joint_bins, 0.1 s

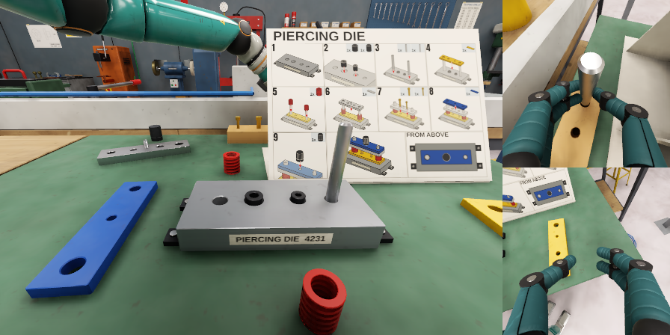R joints 56 71 -41 126 -123 60 -51, 513 -174 977, 60 35 -72, 50 -87 -1, 30, tips 0 -24 146, 12 23 147, -12 23 146. L joints 67 70 -53 62 -69 42 -125, 692 406 953, 66 -36 -66, -48 -88 0, 13, tips 0 17 145, 12 -13 146, -12 -13 146. Torso joints 469. Base. Head 46 26. Camera 172 66 1050, 63 65 -44, 72 -70 0

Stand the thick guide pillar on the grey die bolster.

128 128 128 128 128 128 128 61 128 128 128 128 128 128 128 128 128 131 134 128 131 130 132 130 0 128 128 128 128 128 128 128 128 128 128 128 128 128 128 128
